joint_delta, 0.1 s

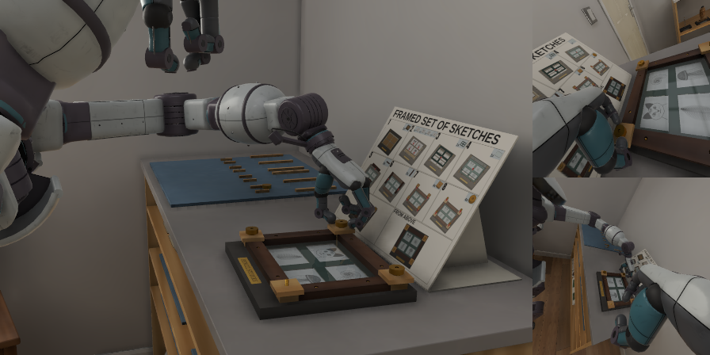R joints 141 98 -45 120 132 -103 -3, 342 -444 384, 0 0 -100, 71 71 0, 16, tips 24 32 133, 26 84 135, 8 55 93. L joints 123 27 -83 99 81 -58 12, 755 -120 44, 1 -2 -100, -49 87 -2, 16, tips 24 -32 133, 26 -84 135, 9 -54 93. Torso joints 281. Base. Camera 167 -1109 427, 38 89 -24, 92 -39 0

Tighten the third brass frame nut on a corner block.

R500500500500500500500501t500500500m500500500 L499500500499500501498497t500497500i501503500m499500499 B500500500
